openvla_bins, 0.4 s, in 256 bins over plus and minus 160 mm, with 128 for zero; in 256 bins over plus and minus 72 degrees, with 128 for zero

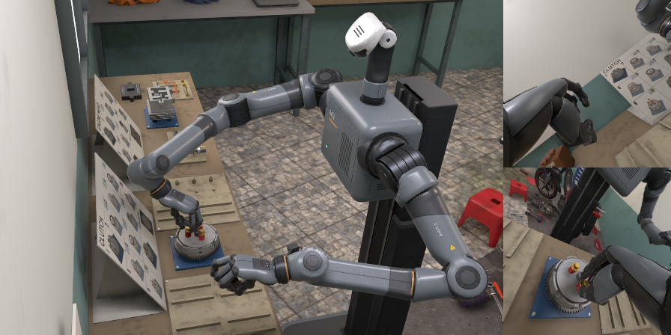R -189 171 1643, 2 84 54, 99 7 -14, 13, tips 17 32 123, 25 62 125, 6 62 125, -13 41 66. L -71 277 1307, -68 63 37, 73 54 42, 13, tips 17 -26 108, 26 -67 110, 6 -44 75, -13 -40 67. Base. Camera 1154, 4 -83 -55

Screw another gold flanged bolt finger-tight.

128 129 128 128 122 124 16 128 130 128 127 123 128 128 130 128 128 128 128 128 128 128 128 128 128 35 128 128 128 128 128 128 128 128 128 128 128 128 128 128 128
